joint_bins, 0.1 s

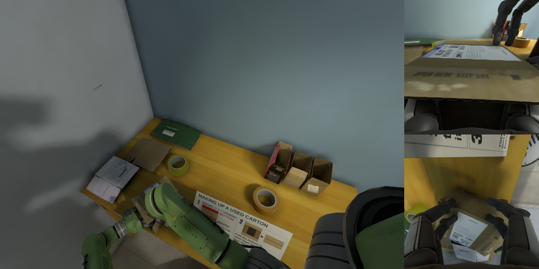R joints -40 -26 60 68 133 112 43, 416 28 85, 26 -2 -97, -74 64 -21, 55, tips 18 -36 147, 18 36 147, -18 36 147, -18 -37 147. L joints 21 -4 8 61 113 -96 6, 477 88 35, 46 -87 -17, -88 -47 0, 105, tips 18 59 150, 18 -62 151, -18 -62 150, -18 55 150. Torso joints 734. Base. Camera 109 -20 831, 66 -17 -73, -25 -97 0

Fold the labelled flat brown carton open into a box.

128 128 128 128 128 128 128 113 128 128 128 128 128 128 128 128 128 128 128 128 128 128 128 128 128 128 128 255 128 128 128 128 128 128 128 128 128 128 132 126 128 128 128 128
